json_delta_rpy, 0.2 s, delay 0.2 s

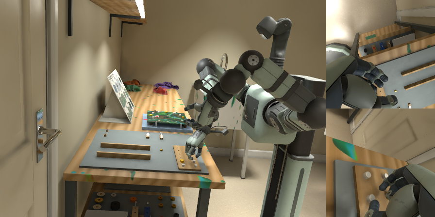R 393 152 33, 0 0 -100, 73 68 0, 11, tips 14 22 91, 14 56 92, 5 36 62, -8 34 55. L 473 335 267, 56 -79 -24, 14 -19 97, 25, tips 12 -21 105, 18 -58 106, 4 -58 106, -10 -58 102. Base. Camera 622 1201 500, -8 -97 -24, -99 5 9

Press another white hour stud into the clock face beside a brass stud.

{"right": {"position": {"x": 0.0, "y": 0.2, "z": -4.8}}}
